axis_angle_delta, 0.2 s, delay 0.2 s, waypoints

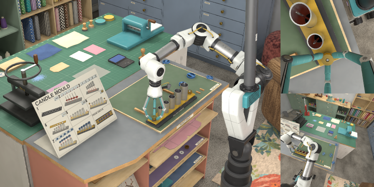R 440 170 917, 0 0 -100, -60 80 0, 23, tips 0 -17 198, 16 9 199, -15 10 199. Base. Camera -684 1620 2275, 54 -64 -55, -76 -65 1

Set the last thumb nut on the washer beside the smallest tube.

position: 0.0 0.0 -0.1; rotation: 0.03 0.05 1.00 1.3; gripper: 3.4; thumb: 0.0 -0.7 0.0; index: 0.6 0.4 0.0; middle: -0.6 0.3 0.0
base: 0.0 0.0 0.0
